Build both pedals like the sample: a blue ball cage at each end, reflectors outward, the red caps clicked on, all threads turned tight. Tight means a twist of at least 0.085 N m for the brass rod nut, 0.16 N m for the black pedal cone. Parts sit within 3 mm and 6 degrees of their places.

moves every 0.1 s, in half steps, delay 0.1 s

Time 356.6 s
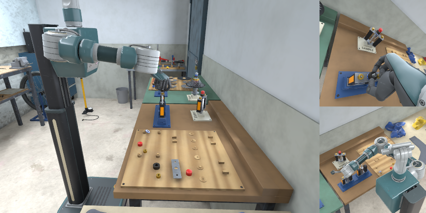C523 R503586502502600500580499440009t516530606i518563608m507545563r490541556l478541551e485531436

hold
R498500501499502503500
R498500501500500500500
hold
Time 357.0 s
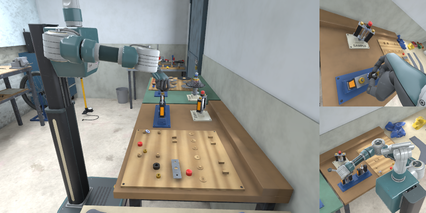C523 R503586503502600499569498428009t516530606i518563609m507545563r490542556l478542551e485531440

hold
hold
R498500501499498503500t503509497
R498500501497486503500t501504498i500495497
R500500500498466505500t499500500i500500501
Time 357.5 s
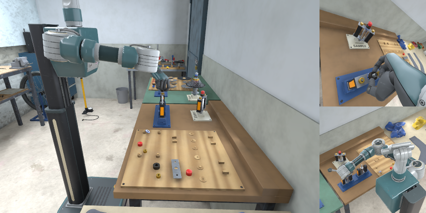C523 R503586503503600500570498428009t517530606i518563609m507545563r490542556l478542551e485531440

R501500502499432503500t499499500i500501500
R500500500499400503500t499498500i500502500e506460422
R499500498498384501500t500497500i500502499
R498500496498380501500t500496501i500503500e493464395
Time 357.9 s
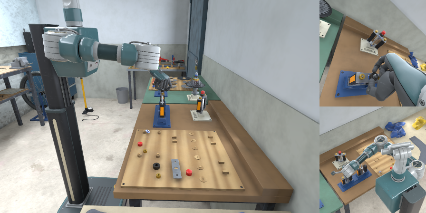C523 R504586503501600499594498465011t516529607i518564609m507545563r490542556l478542551e486526431

R498500496498380501500t499497500
R497500499501382502500t499499499e482470403
R498500501501392502500t500501499i500501499m500499504r500498503l500499501
R497498503501404502500m500498507r500498506l501498505
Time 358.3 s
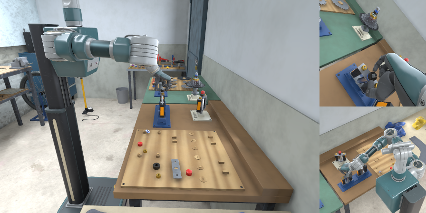C523 R504586502501600498589500546016t516525607i518567609m507545563r490542556l478542551e484520411

R498498505501414502500t501501500m500498508r500499505l500499504e490452474
R499500503503424501500m500500506r500500503l501499506
R502498504502434499500m500501504r500500502
R501498502502438499500r500500502l501499504
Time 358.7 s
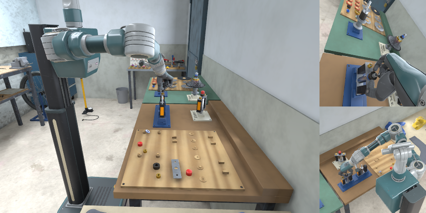C523 R504586503501600498544501590014t517526606i518568608m507543572r490541561l478540556e481511404

R502498504500434500500r500500502l500500502e503554497
R499500503500428500500r500500502e500600500
R497502503501424502500r500500502e499618518
R496502502500416500500r500500502e501600541
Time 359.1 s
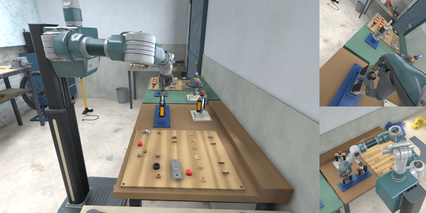C523 R504586503501600499499501600015t517526606i518568608m507544574r490541564l479539559e482521404

R497500503499400498500
R495498504500408500500
R495498504500446500500
hold
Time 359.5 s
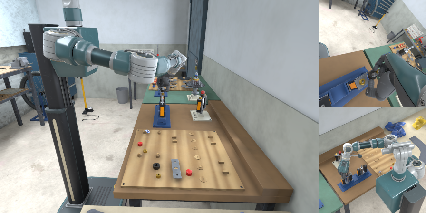C523 R504586503501600500439501580015t517526606i518568608m507544574r490540566l479539559e483535415

hold
hold
R499500503
Rt501502500i500498500
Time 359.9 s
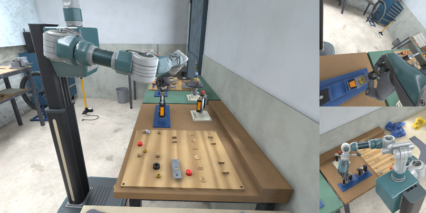C523 R504586503501600500434501575015t517526606i518568608m507544574r490540566l479539559e483535417

R499500503500506500500t501505500i500495500
R499500503500516500500
R498502501500550500500i500495500e494492459
R500502500497588499500t500500499i500498499
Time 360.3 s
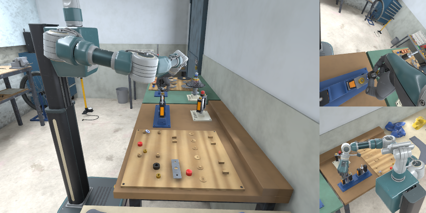C523 R504586503501600499437501578010t518529607i518564608m507544574r490540566l479539559e483535416

R497500499500598500500t500504497i501495497m500500498r500500498l500500498e488460431
R497498499502588499500t501508496i502492495m500500497r500500497
R496498502502578499500t502509497i502491496m500500497l501500497
R495498503500576500500t502510497i502490496m500500497r500500497e494484477
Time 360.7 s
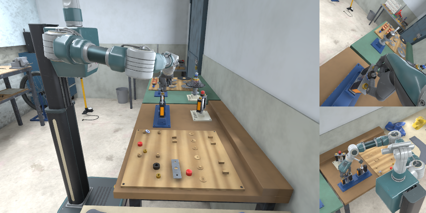C523 R504586503501600499494501600009t517530606i518564607m507544572r490541564l478539558e481528404

R495498503500578500500m500500497r500500497l501501498e491530486
R495500503500580500500t502510496i501489495m500500497l500500498e492552497
R495500503499586498500m500500497r500500497l500500498
R495500503499596498500
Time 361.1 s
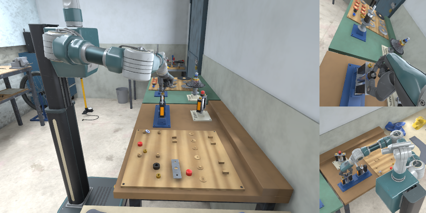C523 R504586502500600499547501588009t516530606i518563608m507544568r490540561l479540555e479531401

R497500503499606498500t503510496m500500497r500501497l500501498
R497500503499614498500
R498500505499620498500e516530601
R496500506499624498500i502490495m500501498r499501498l500501498e513520615
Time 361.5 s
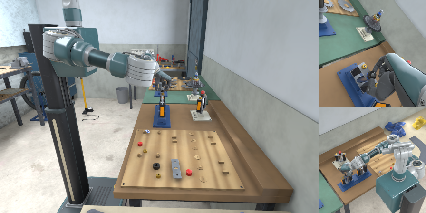C523 R504586502500600499594500534009t516530607i518563608m507544565r491541558l479541553e481537411

R497500508497624499500e516480616
R499500507497624499500e512466611
R499498507497608499500e508450593
R501498506497566499500e504462556
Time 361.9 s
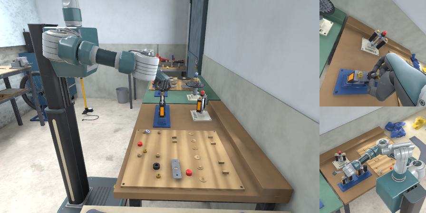C523 R503586502500600500587500450009t515530607i518563608m507545563r490542556l478542551e484536433

hold
hold
R498500501500500500500
hold
